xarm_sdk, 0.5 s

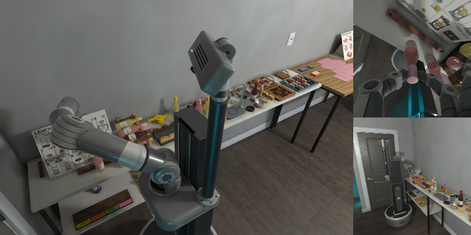R 281 -429 1000, -17 22 -96, -86 -51 3, 17, tips 0 -21 175, 30 113 167, 0 19 177, -30 114 165. Base. Camera 313 567 1906, -39 -68 -62, -86 50 -1
arm.set_servo_cartesian([280.9, -428.7, 1000.3, 178.0, 16.0, -59.7])
arm.set_gripper_position(95)
arm.move_thumb(0.0, -21.1, 174.9)
arm.move_index(30.3, 113.2, 166.6)
arm.move_middle(0.0, 19.2, 176.8)
arm.move_ring(-30.3, 114.1, 165.2)
base.move(0.0, 0.0, 0.0)

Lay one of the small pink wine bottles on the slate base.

arm.set_servo_cartesian([279.8, -428.9, 1100.5, 178.0, 16.0, -59.7])
arm.set_gripper_position(9)
arm.move_thumb(0.0, 3.9, 164.0)
arm.move_index(30.3, 105.3, 171.9)
arm.move_middle(0.0, -18.6, 156.9)
arm.move_ring(-30.3, 98.6, 174.6)
